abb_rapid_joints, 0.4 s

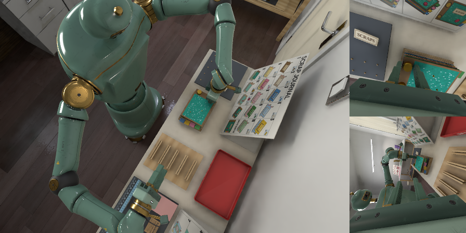R joints 71 68 -44 80 -62 107 136, 523 -316 223, -3 98 -21, 39 -19 -90, 30. L joints 124 22 -115 93 -98 86 -140, 551 99 74, -1 0 -100, 3 -100 0, 32. Torso joints 188. Base. Camera 577 -314 920, -16 27 -95, 87 50 0
T_ROB_R: MoveAbsJ [71.3,67.5,-43.6,80.5,-61.7,106.6,135.9], vmax, fine, tool0;
T_ROB_R: g_MoveTo 29.8;
T_ROB_L: MoveAbsJ [124.2,22.2,-114.9,92.5,-97.8,86.2,-139.7], vmax, fine, tool0;
T_ROB_L: g_MoveTo 32.1;
Set_torso [187.8];
Set_base [0.0,0.0,0.0];

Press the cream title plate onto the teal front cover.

T_ROB_R: MoveAbsJ [71.3,67.5,-43.6,80.5,-61.8,106.6,136.0], vmax, fine, tool0;
T_ROB_L: MoveAbsJ [126.4,23.9,-114.6,92.5,-96.9,88.6,-136.2], vmax, fine, tool0;
Set_base [0.2,-0.2,0.0];
